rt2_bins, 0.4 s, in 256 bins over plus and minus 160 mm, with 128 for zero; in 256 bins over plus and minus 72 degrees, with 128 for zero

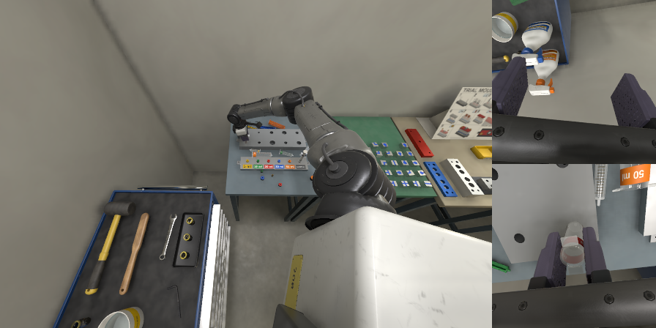R 384 -644 86, -25 -8 -97, -32 95 0, 22. L 338 487 578, 0 0 -100, 0 100 0, 94. Base. Head -71 60. Camera 182 -63 824, 16 -48 -86, -95 -32 0

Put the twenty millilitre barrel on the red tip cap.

0 128 128 150 128 128 128 219 128 128 128 128 128 128 0 128 128 128 128 128
